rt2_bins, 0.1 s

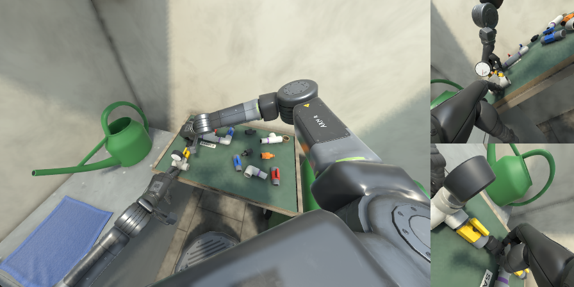R 567 -87 52, 29 -24 -93, 63 77 0, 1, tips 16 36 124, 16 60 125, 6 45 63, -10 43 56, -22 42 51. L 380 47 16, 36 -23 -91, -76 49 -42, 96, tips 15 12 123, 23 -106 124, 6 -106 125, -10 -40 66, -22 -39 60. Base. Head -20 49. Camera 65 -27 601, 61 -23 -76, -35 -94 0

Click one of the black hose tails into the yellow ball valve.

0 128 128 126 128 128 128 254 128 128 128 128 128 128 128 128 128 128 128 128 128 128 128 128 128 128 128 128 128 0 128 128 128 128 128 128 128 128 128 128 128 128 128 128 128 128 128 128 128 128
